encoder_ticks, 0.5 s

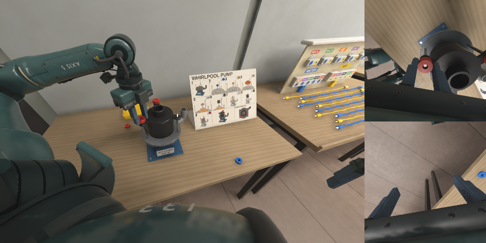R joints -27 133 25 119 -60 66 -138, 383 -279 206, 0 0 -100, 0 100 0, 110. L joints 125 80 -107 128 -74 101 135, 322 325 233, 0 0 -100, 100 -7 0, 29. Torso joints 330. Base. Head 29 41. Camera 103 41 505, 66 36 -66, 48 -88 0
1738,3556,2333,3404,1368,2794,478,110,3473,2958,832,3503,1203,3194,3580,29,330,0,0,2048,2373,2518

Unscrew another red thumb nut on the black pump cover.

1737,3556,2333,3404,1367,2794,477,110,3470,2956,835,3503,1202,3193,3661,16,330,0,0,2048,2373,2518
